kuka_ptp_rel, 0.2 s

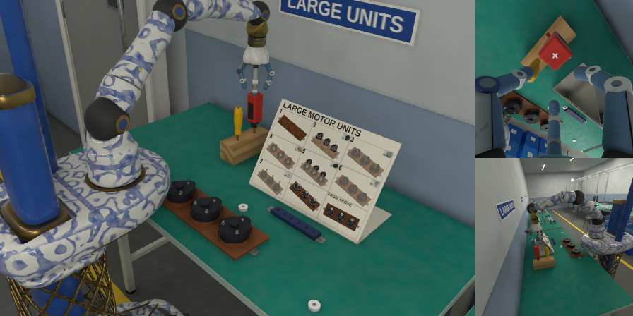R joints -16 46 -24 62 18 77 70, 638 40 263, -1 1 -100, 23 -97 -1, 64, tips 0 -40 147, 34 20 147, -34 20 147. Torso joints 588. Base. Camera -436 -992 871, 60 62 -51, 72 -69 1

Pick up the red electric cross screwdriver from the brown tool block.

SET_base({forward 21.6, left 19.8, turn_left -0.02})
